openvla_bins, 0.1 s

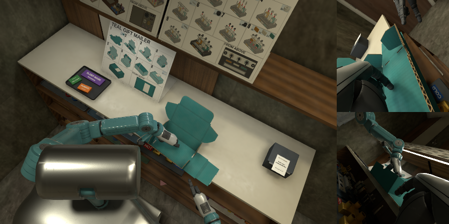R 115 365 1150, -22 -20 95, -31 -91 -27, 72, tips 15 -12 123, 16 106 124, 6 44 74. L 6 154 1236, 5 32 95, -94 -31 16, 46, tips 13 -5 124, 14 -87 126, 6 -44 73. Base. Camera 1945, 5 -53 -85

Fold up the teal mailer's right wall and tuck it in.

128 128 129 128 128 129 190 128 128 128 128 127 128 128 128 128 128 128 128 128 128 128 125 128 128 128 128 128 128 128 128 128 128 128 128
